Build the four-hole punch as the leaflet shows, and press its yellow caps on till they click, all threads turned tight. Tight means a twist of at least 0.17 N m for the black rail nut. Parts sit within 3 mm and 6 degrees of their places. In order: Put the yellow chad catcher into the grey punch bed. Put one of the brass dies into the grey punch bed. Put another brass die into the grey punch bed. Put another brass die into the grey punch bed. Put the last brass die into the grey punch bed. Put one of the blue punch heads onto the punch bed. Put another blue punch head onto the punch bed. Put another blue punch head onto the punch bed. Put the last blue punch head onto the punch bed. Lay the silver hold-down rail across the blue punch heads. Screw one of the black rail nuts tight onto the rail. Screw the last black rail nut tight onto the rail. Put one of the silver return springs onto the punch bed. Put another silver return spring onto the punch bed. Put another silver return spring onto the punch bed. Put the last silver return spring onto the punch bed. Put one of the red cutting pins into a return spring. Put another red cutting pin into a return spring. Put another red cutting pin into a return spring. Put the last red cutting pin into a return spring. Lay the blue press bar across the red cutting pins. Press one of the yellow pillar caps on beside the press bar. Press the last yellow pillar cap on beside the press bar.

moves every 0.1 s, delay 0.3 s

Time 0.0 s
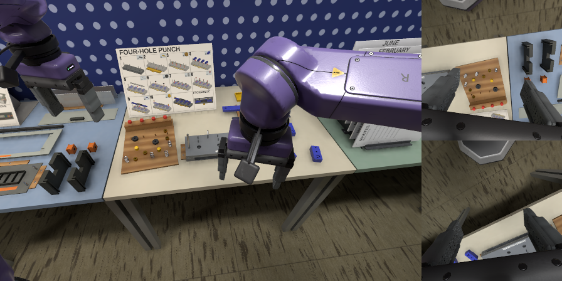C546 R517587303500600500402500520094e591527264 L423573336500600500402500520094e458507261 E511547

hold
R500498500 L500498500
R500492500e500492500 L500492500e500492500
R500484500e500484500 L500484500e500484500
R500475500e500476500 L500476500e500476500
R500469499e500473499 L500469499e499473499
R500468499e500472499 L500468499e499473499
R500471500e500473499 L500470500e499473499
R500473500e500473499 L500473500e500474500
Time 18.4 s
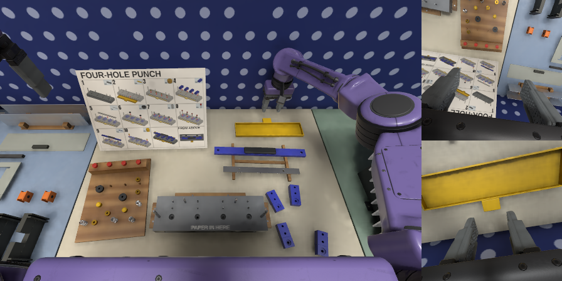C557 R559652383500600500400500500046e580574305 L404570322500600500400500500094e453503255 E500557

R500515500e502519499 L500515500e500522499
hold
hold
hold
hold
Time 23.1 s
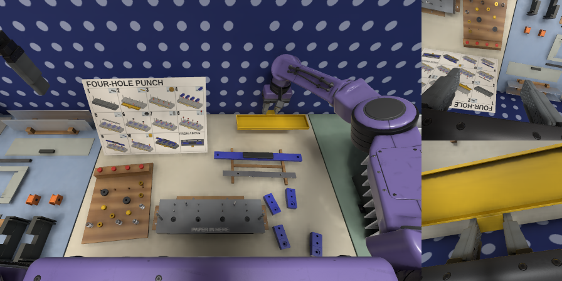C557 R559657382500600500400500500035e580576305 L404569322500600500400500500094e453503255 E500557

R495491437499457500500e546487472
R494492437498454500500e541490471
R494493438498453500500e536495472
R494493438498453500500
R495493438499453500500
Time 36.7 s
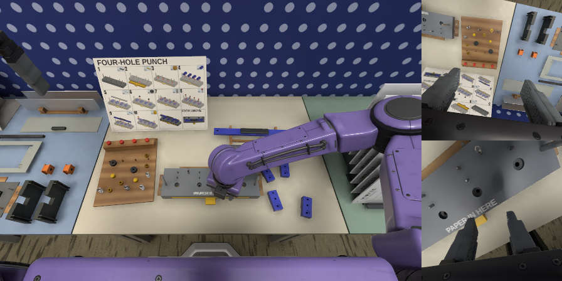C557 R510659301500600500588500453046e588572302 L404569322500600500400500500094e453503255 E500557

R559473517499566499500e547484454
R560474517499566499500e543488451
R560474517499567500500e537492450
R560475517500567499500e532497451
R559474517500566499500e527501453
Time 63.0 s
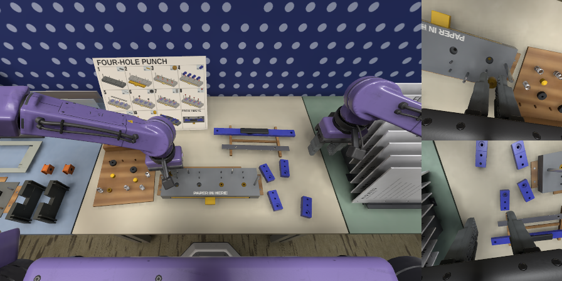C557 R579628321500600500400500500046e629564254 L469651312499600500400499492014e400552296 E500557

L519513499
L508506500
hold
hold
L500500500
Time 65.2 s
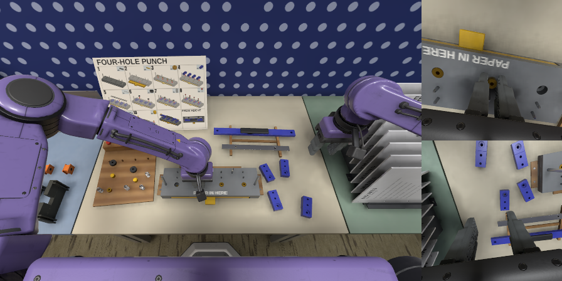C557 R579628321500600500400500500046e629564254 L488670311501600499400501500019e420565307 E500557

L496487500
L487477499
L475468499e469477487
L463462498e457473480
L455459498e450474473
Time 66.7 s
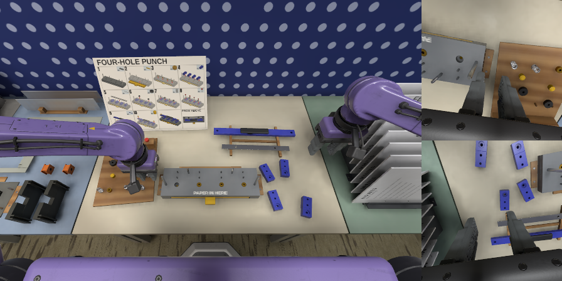C557 R579628321500600500400500500046e629564254 L447650310501600500400501500023e379555278 E500557

L441530497
L443528497
L450525497
L461519498
L475513498
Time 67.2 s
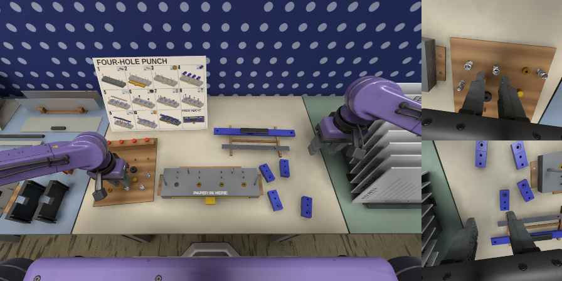C557 R579628321500600500400500500046e629564254 L419663309501600500400501500023e366569255 E500557

hold
hold
L499500500
hold
hold
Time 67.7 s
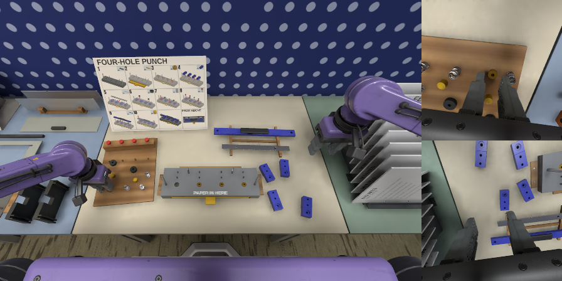C557 R579628321500600500400500500046e629564254 L407669308501600500400501500023e364573248 E500557

L500508500
L500515500
L500520500
L501518500
L501512500
hold
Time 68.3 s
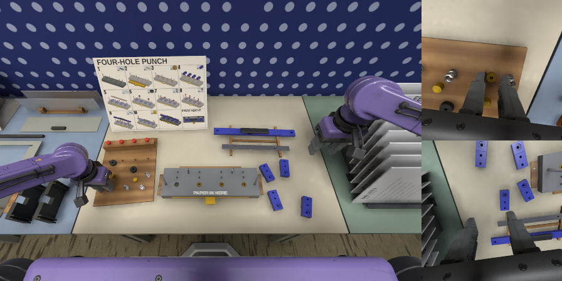C557 R579628321500600500400500500046e629564254 L406672308500600500400500500023e365572250 E500557

hold
hold
L500500500500500500476
hold
hold
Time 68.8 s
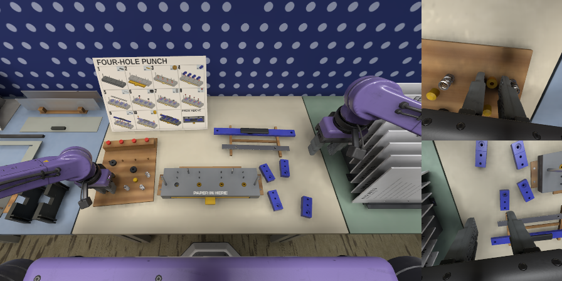C557 R579628321500600500400500500046e629564254 L406676308500600500400500500023e366571255 E500557

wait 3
L500491500
L502481500
L512473500
L526471501
L542470502e506487522
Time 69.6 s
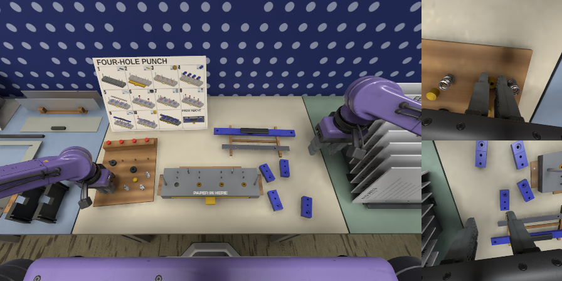C557 R579628321500600500400500500046e629564254 L406675308500600500400500500014e365571253 E500557

L553471503e510480534
L559471503500500500500
L560471503
L560471503
L560471503e532472547
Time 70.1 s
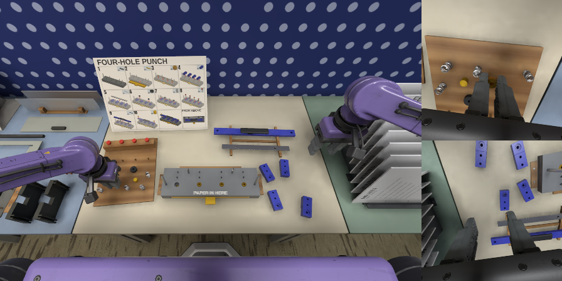C557 R579628321500600500400500500046e629564254 L421662309500600500400500500014e368565261 E500557

L561472503e536474545
L562475503e540477543
L564485503e547482545
L562499503e550490544
L548521503e545506539
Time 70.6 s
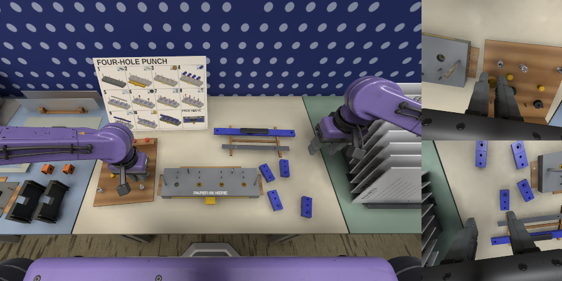C557 R579628321500600500400500500046e629564254 L444651310499600500400499500014e379555278 E500557

L530539502e532519530
L513543501e519524520
L504535501e510521512
L500521501
hold
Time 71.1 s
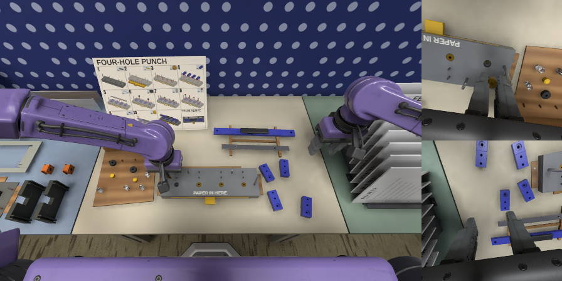C557 R579628321500600500400500500046e629564254 L466653311499600500400499500014e398553295 E500557

hold
hold
hold
L499506500
L500512499
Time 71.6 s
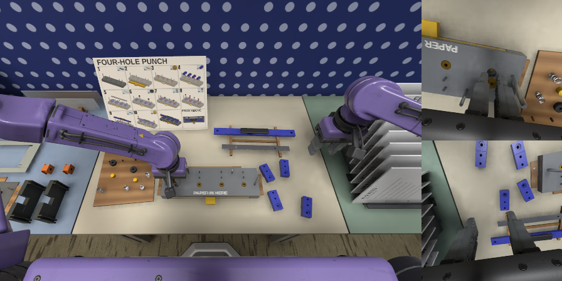C557 R579628321500600500400500500046e629564254 L468663311500600500400500500014e401558298 E500557

L500517499499500500500
L501517499
L500514500
L500510500
L500506500
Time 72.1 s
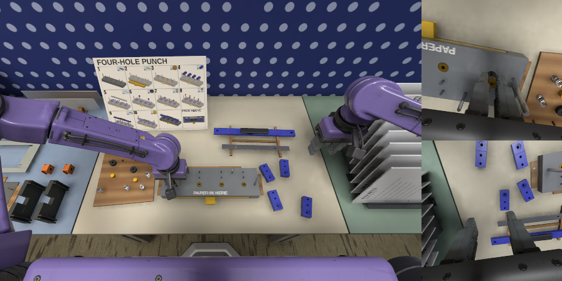C557 R579628321500600500400500500046e629564254 L468666311500600500400500500014e402560299 E500557

hold
hold
hold
L500500500500500500510
L500500500500500500509
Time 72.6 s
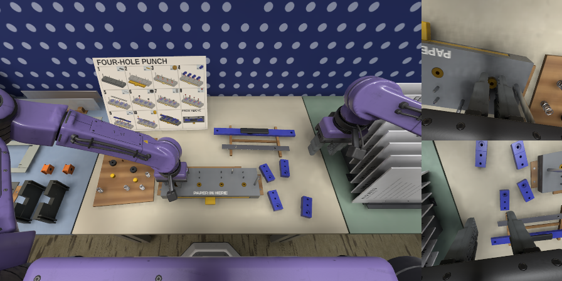C557 R579628321500600500400500500046e629564254 L468670311500600499400500500014e403563300 E500557

hold
hold
R499501500 L500498500
R495507501500499500500 L500491500
R489516502500497500500 L500481500e493490495
R481528503500494500500 L500470500e491484492
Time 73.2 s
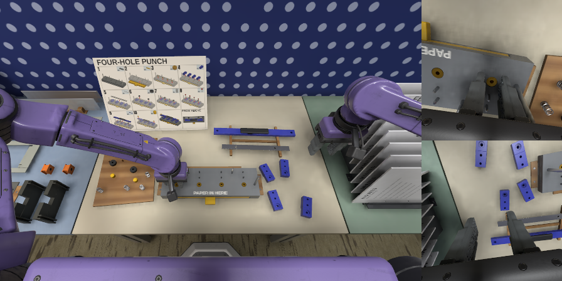C557 R579628321500600500400500500046e629564254 L468670311500600499400500500023e403562300 E500557

R474538504500491500494 L500463500e490480490
R469546505500489500500 L499461500e491477489
R466550506500487500500 L498460501e489476487
R465552506500487501500 L489462502e483480482
R464552506501487501500 L477464504e473484475
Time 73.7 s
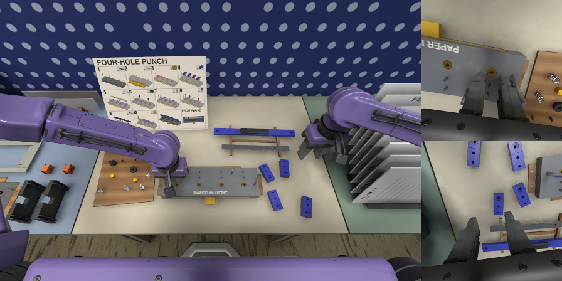C557 R572638322500600500400500492040e627562260 L468660311500600500400500500023e401558298 E500557

R465550505501488501500e475515540 L460469507e463492466
R466547505501488501500e474518536 L448473510e456498458
R473538504501491501500 L440476511e454504452
R480528503501493501500 L438477512e456510449
R489515502 L437477511500500501500
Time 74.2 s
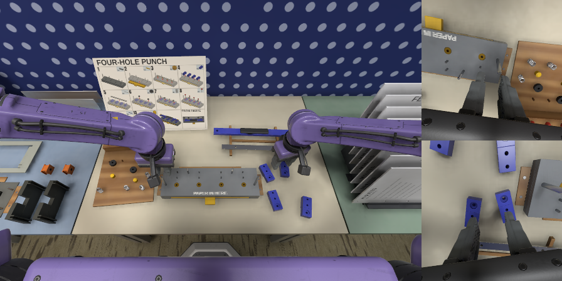C557 R558660325500600499403500474040e617564279 L459644313500600500400500500023e391550289 E500557

L438477511
L439477511
L442479511
L452483509
L465488507
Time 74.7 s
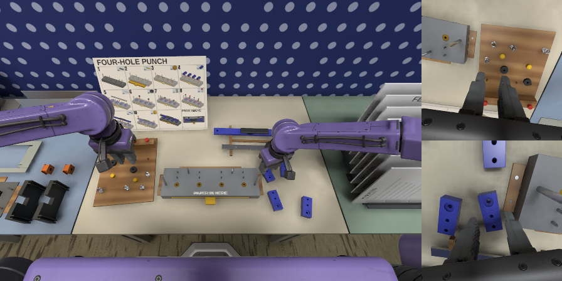C557 R551669326500600500406500467040e611569287 L433634318501600500400501500023e373554267 E500557

L479494504
hold
hold
hold
hold
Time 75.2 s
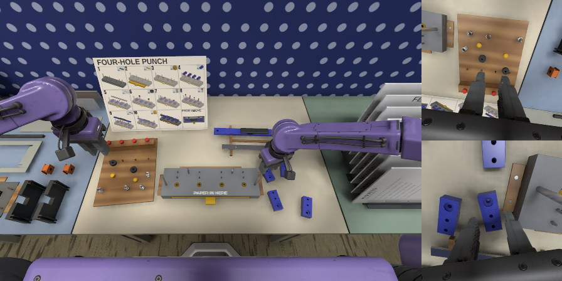C557 R551669326499600500406499467040e611569287 L417628321500600500400500500023e367560255 E500557

R500509501
R500517501500499499500
R500522501
R500520501
R500513500
hold
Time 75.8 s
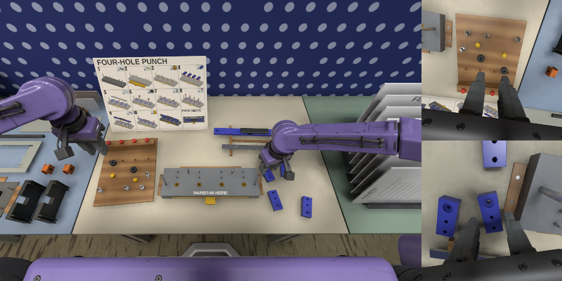C557 R551671326500600500406500466040e610570288 L416628321500600500400500500023e367560255 E500557

hold
hold
R500500500
R500500500500500500460
hold
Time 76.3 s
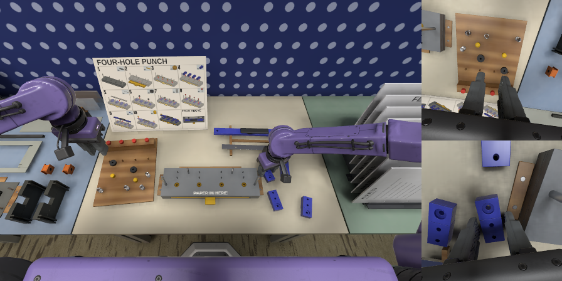C557 R551677326500600500406500466040e608572290 L416628321500600500400500500023e367560255 E500557

R500500500
hold
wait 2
R500490500
R498479500e505492495
R492463499e506483494 L500499500
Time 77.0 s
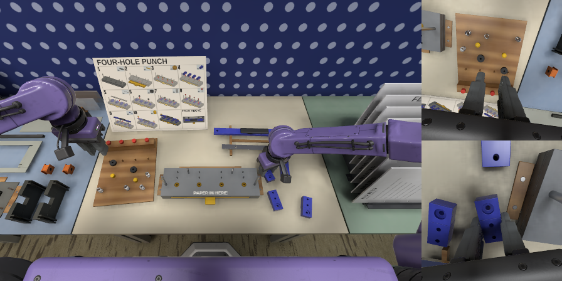C557 R551677326500600500406500466029e608572290 L416628321500600500400500500023e367560255 E500557

R484451498500501500500e504479495
R478442498500502500500
R474441497
R467446496499503500500
R459455495499505500500e478475513
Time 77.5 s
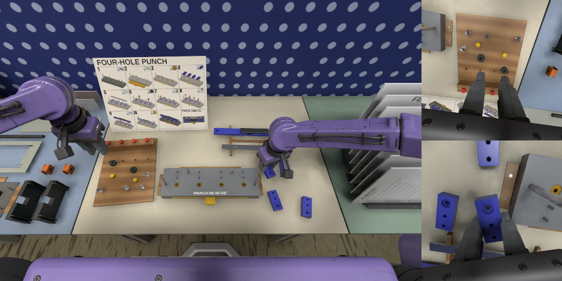C557 R548664326500600501406500466029e609567288 L416628321500600500400500500023e367560255 E500557

R449473494499507500500e467483522
R441490494500508500500e457490528
R436503493500508500500e448496531
R433507493500508500500e444498529
R433508492500508501500e441501525
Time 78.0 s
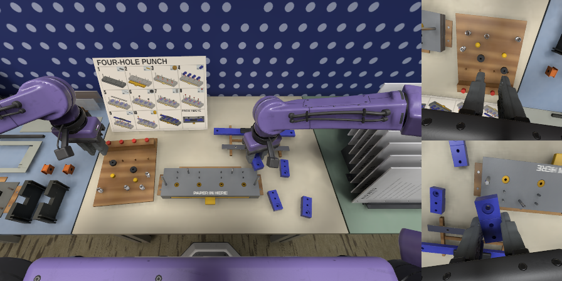C557 R532645324500600500404500473029e603556292 L416628321500600500400500500023e367560255 E500557

R433508492501508501500e440504521
R433509492501508501500e438508517
R433509493501508501500e440508512
R433509493500509501500e439512508
R434510493500509501500e440513503
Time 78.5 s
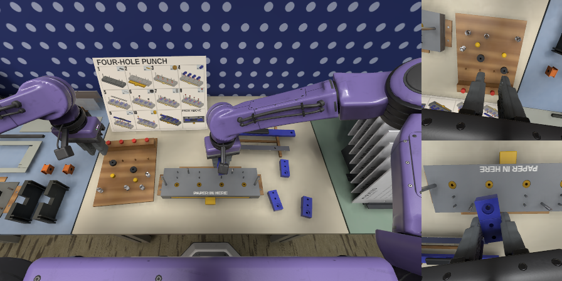C557 R504648321501600500401501485029e579555304 L416628321500600500400500500023e367560255 E500557

R437514493500508501500e441516499
R444519494501507501500e445519496
R461524496501505501500e461521496
R478524498e477518497
R492517500e493512499
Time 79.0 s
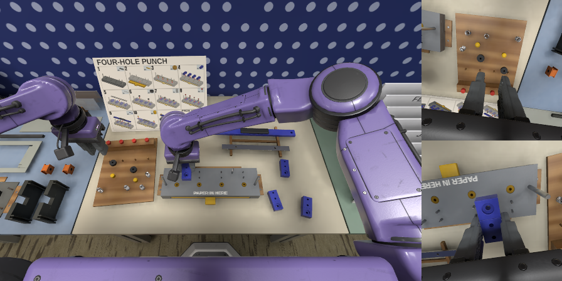C557 R476653318501600499400501497029e552560307 L416628321500600500400500500023e367560255 E500557

R499508501
hold
hold
hold
R500506501
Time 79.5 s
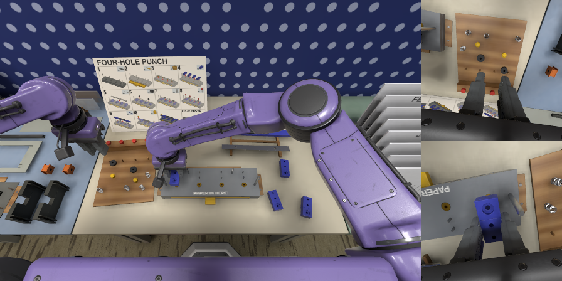C557 R468661317500600500400500500029e541567306 L416628321500600500400500500023e367560255 E500557

R500512502
R500516502
R500514501
R500512500
R500511500
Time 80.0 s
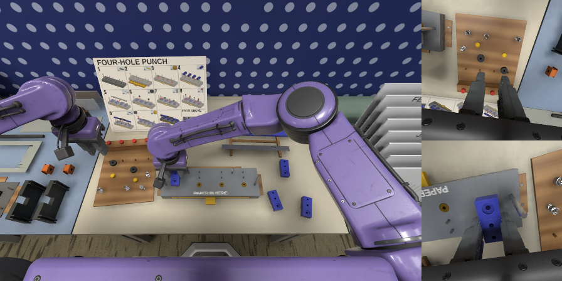C557 R468663318500600500400500500029e541568306 L416628321500600500400500500023e367560255 E500557

hold
hold
hold
R501501500500500500510
R501501500500500500507
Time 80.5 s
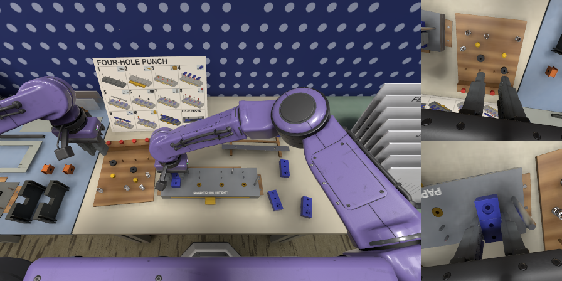C557 R468668318500600500400500500029e540571306 L416628321500600500400500500023e367560255 E500557

hold
hold
R500498500
R500490500
R500480500e505489501
R502470499e511484502
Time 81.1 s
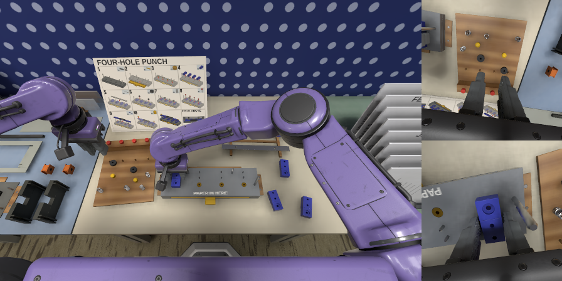C557 R468668318500600500400500500036e540571306 L416628321500600500400500500023e367560255 E500557

R508466498500499500503 Le499504499
R526472494500498500500
R545482491500497500500
R560489488500496500500e553475502
R566491487499496500500e558479499
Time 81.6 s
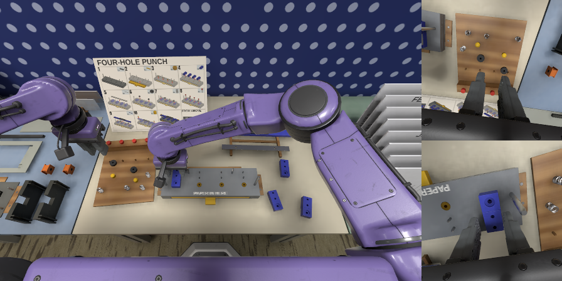C557 R469660318500600500400500500038e543567306 L416628321500600500400500500023e367560255 E500557

R567491486499496499500e561482495
R567491486499496499500e561485491
R566491485499496499500e562486486
R567491486499496499500e563487480
R567491486499496499500e562489475
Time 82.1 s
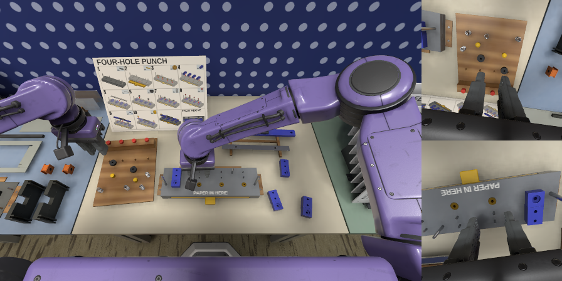C557 R491653313499600501400499495039e564556307 L416628321500600500400500500023e366561255 E500557

R567492486499496499500e564493469
R566498486500496499500e562500465
R565508486500496499500e560508462
R559523487499496499500
R554536488499497499500
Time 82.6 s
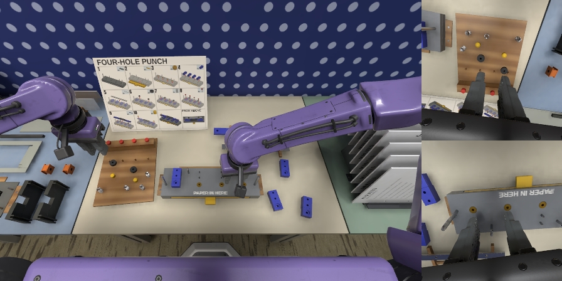C557 R520649307499600500401499489039e591551298 L416628321500600500400500500023e367561255 E500557

R548544489499497499500
R544545490e527528477
R535538492500498499500
R526528493
R515516496
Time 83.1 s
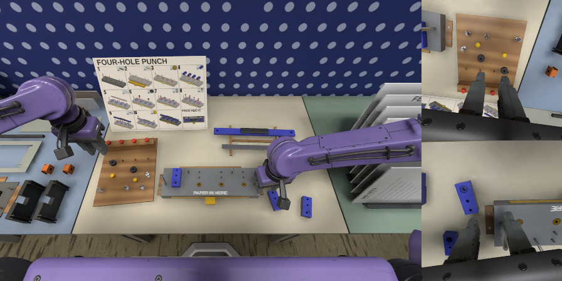C557 R544659302499600500401499484039e612558284 L416628321500600500400500500023e366561255 E500557

hold
R502502500500500500500
hold
hold
R500507501
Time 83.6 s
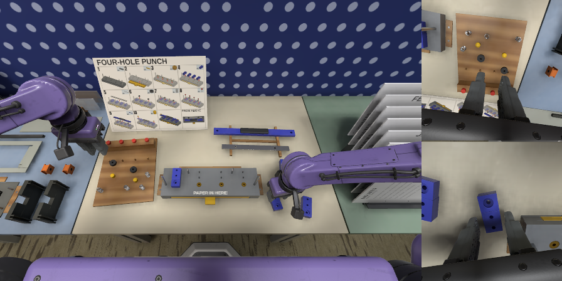C557 R554670300500600500402500482039e618564278 L416628321500600500400500500023e367561255 E500557

R499515502500499500500
R499520501
R499518501
R500512500
hold
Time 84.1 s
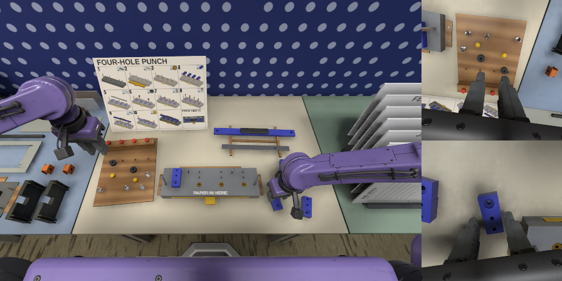C557 R554672300500600500402500482039e617565279 L416628321500600500400500500023e367561255 E500557

hold
hold
hold
R500500500500500500460
hold
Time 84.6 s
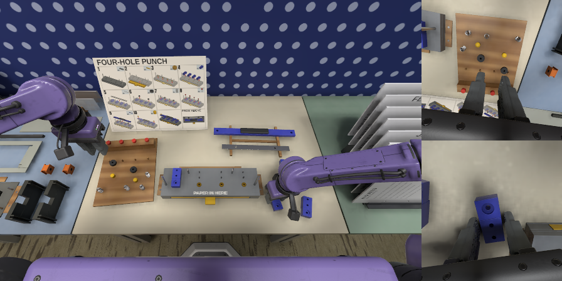C557 R554677300500600500402500481039e615567282 L416628321500600500400500500023e367561255 E500557

hold
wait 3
R500489500
R498477500
R493459502e507482488
R486446503e505477489
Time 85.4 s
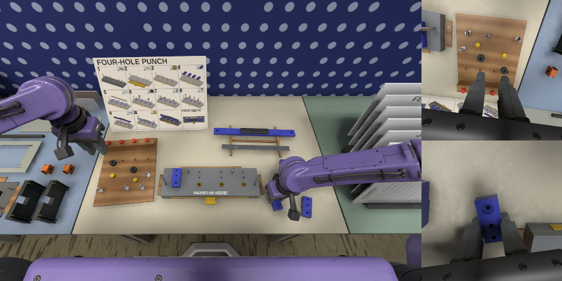C557 R554677300500600500402500481029e616567282 L416628321500600500400500500023e367561255 E500557

R481437505500501500500e500472492
R476436506e494468498
R465447509500503499500e479467515
R452462513500504499500e463470532
R441483515500505500500e448479545
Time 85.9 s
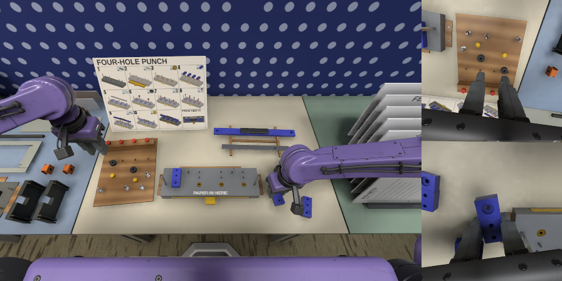C557 R550657302499600500402500482029e617557277 L416628321500600500400500500023e367561255 E500557

R435500517500506501500e439490548
R432513517500506501500e434502547
R433520517500506501500e432511542
R433523516500505501500e433516535
R433524516500506502500e434521528
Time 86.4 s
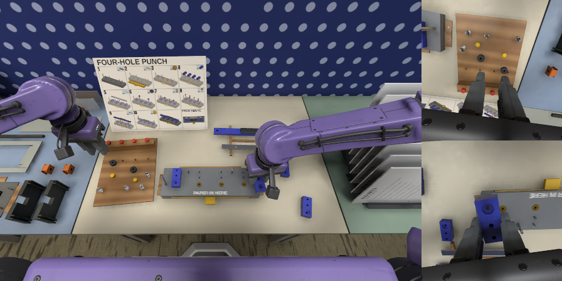C557 R529646307501600500401501488029e596549294 L416628321500600500400500500023e367561255 E500557

R434523515501506502500e437523521
R437522515501505501500e441524515
R449518512501504501500e452520509
R462513509500503501500e465517505
R478507506
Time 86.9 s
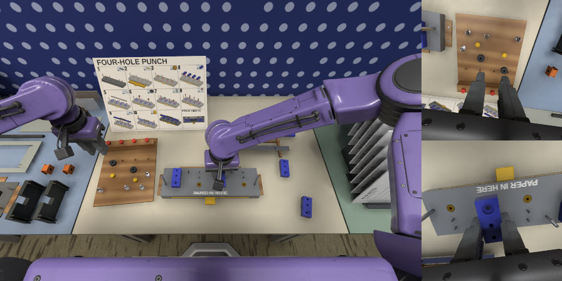C557 R501656314501600500400501497029e568557306 L416628321500600500400500500023e367561255 E500557

hold
hold
hold
hold
R500507501
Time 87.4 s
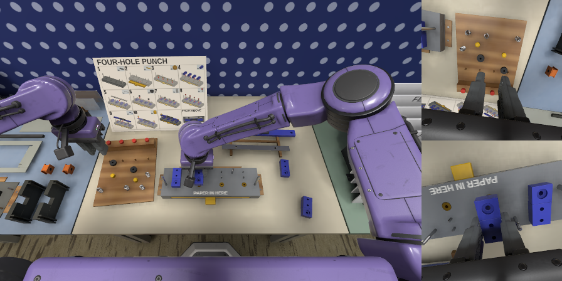C557 R488660318500600500400500500029e559561308 L416628321500600500400500500023e367561255 E500557

R500512501
R500516501
R500514501
R500512501
R500511500
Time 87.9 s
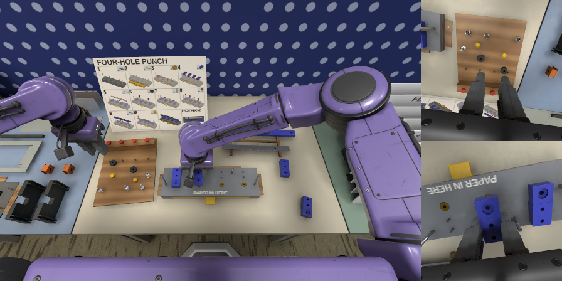C557 R488662318500600500400500500029e558563308 L416628321500600500400500500023e367561255 E500557

hold
R500504500
hold
hold
R501501500500500500510
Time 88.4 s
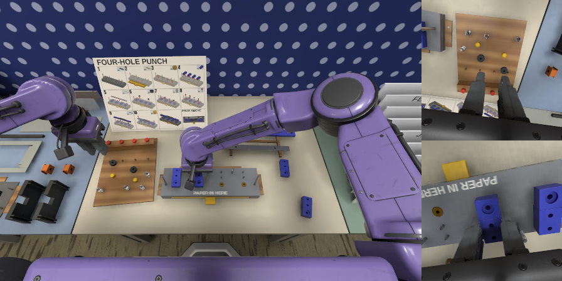C557 R488668318500600500400500500029e557566308 L416628321500600500400500500023e367561255 E500557

R501501500500500500507
hold
hold
R500494500e503499500
R500485500e504494500
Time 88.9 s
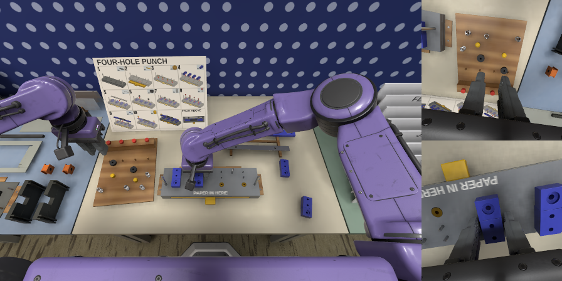C557 R488668318500600500400500500036e557566308 L416628321500600500400500500023e367561255 E500557

R509477501500501500503e513487499
R526473504e528480497
R544476507500502500500e544478494
R558480509500502500500e553482491
R566487510500503500500e557486487
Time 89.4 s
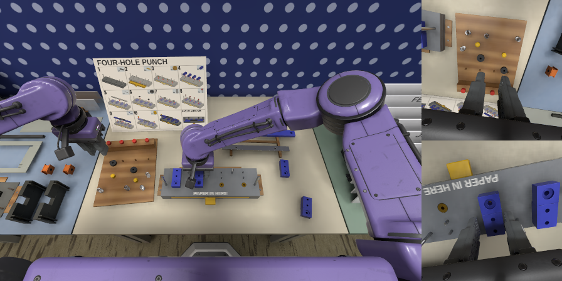C557 R489664318500600500400500500039e559564308 L416628321500600500400500500023e367561255 E500557

R569493510500503500500e559492483
R570499510500503500500e558496479
R569504510499503499500e555501477
R569510510499503499500e550505476
R568516510499503499500e546509475
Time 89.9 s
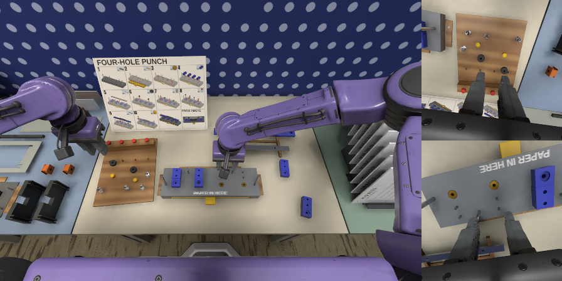C557 R514656322499600501400499504039e580556304 L416628321500600500400500500023e367561255 E500557

R568521510500503499500e541512475
R567523510500503499500e538515474
R565523510e534515474
R564522510500503500500e530514474
R556520508e524513478
